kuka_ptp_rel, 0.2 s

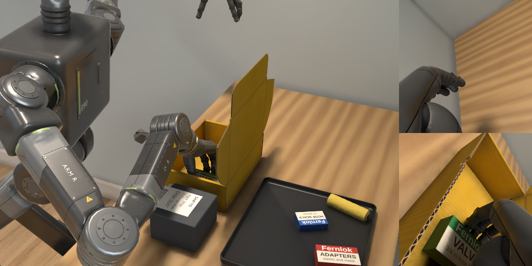R joints 61 33 -73 127 46 -69 5, 371 4 26, 25 -6 -97, 22 98 0, 48, tips 15 12 124, 21 75 125, 4 75 125, -13 74 121, -28 71 109. L joints 67 115 -34 118 107 -74 13, 315 465 302, 0 0 -100, -100 0 0, 96, tips 15 12 123, 21 -106 124, 4 -106 125, -13 -107 122, -28 -104 102. Torso joints 234. Base. Camera 563 -978 753, -18 84 -51, 98 21 1

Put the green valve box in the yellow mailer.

R: GRIP(50.2)
R: SET_thumb({thumb_x 0.8, thumb_y -2.3, thumb_z 0.0})
R: SET_index({index_x 0.0, index_y 3.2, index_z -0.1})
R: SET_middle({middle_x 0.0, middle_y 3.1, middle_z 0.0})
R: SET_ring({ring_x -0.2, ring_y 3.8, ring_z 0.1})
R: SET_little({little_x 0.1, little_y 1.7, little_z 0.0})
